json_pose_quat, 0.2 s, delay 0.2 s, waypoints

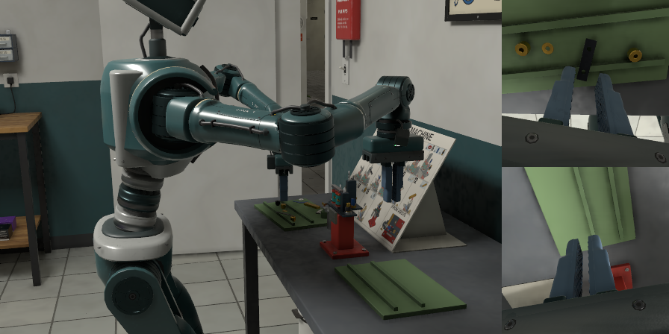R 469 -286 1040, 0 -2 -100, -100 -2 1, 8. L 361 207 920, -1 0 -100, -19 -98 0, 22. Base. Camera -25 -1442 1379, 17 96 -22, 98 -18 -3
{"right": {"position": [0.469, -0.286, 1.040], "rotation": [0.007, 0.714, -0.700, 0.004], "gripper": 0.008}, "left": {"position": [0.361, 0.207, 0.920], "rotation": [0.001, 0.995, -0.096, -0.003], "gripper": 0.022}, "base": [0.000, 0.000, 0.000]}

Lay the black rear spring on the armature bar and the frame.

{"right": {"position": [0.469, -0.285, 1.040], "gripper": 0.009}, "left": {"position": [0.369, 0.205, 0.909]}}
